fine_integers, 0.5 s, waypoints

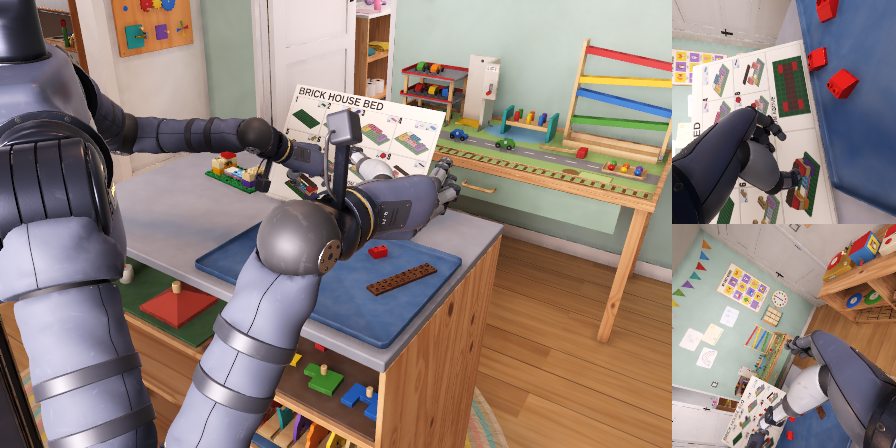R 443 -242 1174, 40 92 3, 90 -39 -19, 96, tips 15 -12 123, 21 106 124, 4 106 125, -13 107 122, -28 104 102. L 567 358 875, 29 59 -75, -90 43 -1, 30, tips 15 -16 124, 15 -77 125, 7 -43 74, -10 -40 66, -21 -39 60. Base. Camera 123 -782 1421, 36 80 -47, 92 -40 2
44306,-24207,117416,-15286,-8031,-13827,9600,1495,-1205,12306,2111,10564,12424,395,10632,12533,-1254,10667,12163,-2813,10436,10223,56673,35803,87548,-13331,20984,4928,2974,1506,-1562,12416,1513,-7749,12531,656,-4325,7372,-1000,-3988,6603,-2110,-3890,5955,0,0,0

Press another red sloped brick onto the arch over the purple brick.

44294,-24244,117405,-15269,-8032,-13831,9600,1492,-1200,12307,2112,10562,12425,393,10631,12533,-1256,10666,12164,-2814,10435,10224,62612,17012,84671,-17681,19147,5882,3027,1522,-1538,12412,1508,-7762,12533,657,-4326,7382,-1009,-3999,6598,-2081,-3877,5959,6,0,-4
